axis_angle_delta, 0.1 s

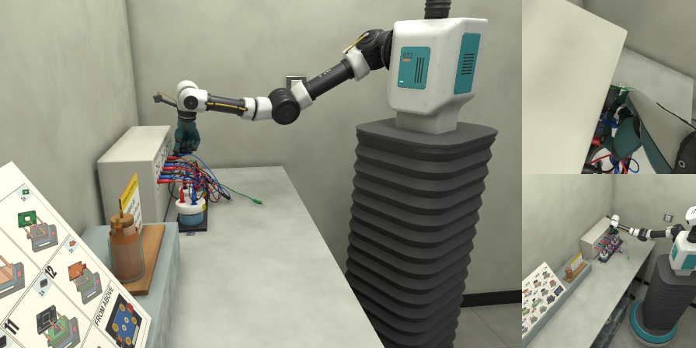R 535 -547 145, 44 27 -86, -56 -67 -49, 0, tips 19 35 106, 22 56 108, 7 46 62, -11 44 55, -22 42 50. Base. Camera 1038 607 512, -56 -76 -33, -80 59 0

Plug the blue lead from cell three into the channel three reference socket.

position: 0.3 -0.1 0.1; rotation: -0.30 -0.95 -0.12 0.2; gripper: 0.0; thumb: 0.3 1.5 -0.8; index: 0.0 -1.4 -0.9; middle: 0.0 -0.1 0.1; ring: 0.0 -0.1 0.0; little: 0.1 0.0 0.0
base: 0.0 0.0 0.0
